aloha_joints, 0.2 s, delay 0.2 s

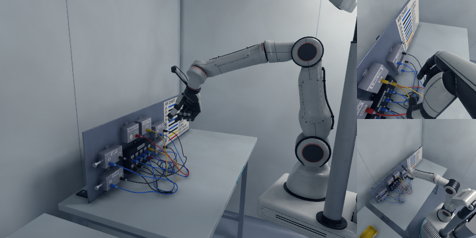R joints -16 3 105 -43 58 102, 664 111 1123, 41 40 -82, 27 -91 -31, 35, tips 21 28 163, 22 106 164, 8 61 105, -14 57 94, -30 55 85. Torso joints 517. Base. Camera -176 1068 1471, 62 -74 -26, -76 -64 1
[-0.278, 0.057, 1.824, -0.752, 1.016, 1.786, 0.26, 0.021, 0.028, 0.163, 0.022, 0.106, 0.164, 0.008, 0.061, 0.105, -0.014, 0.057, 0.094, -0.030, 0.055, 0.085, 0.517, 0.000, 0.000, 0.000]

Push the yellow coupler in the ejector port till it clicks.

[-0.277, 0.014, 1.849, -0.747, 1.045, 1.756, 0.26, 0.021, 0.027, 0.164, 0.021, 0.105, 0.164, 0.008, 0.062, 0.105, -0.014, 0.057, 0.093, -0.030, 0.055, 0.084, 0.517, 0.000, 0.000, 0.000]
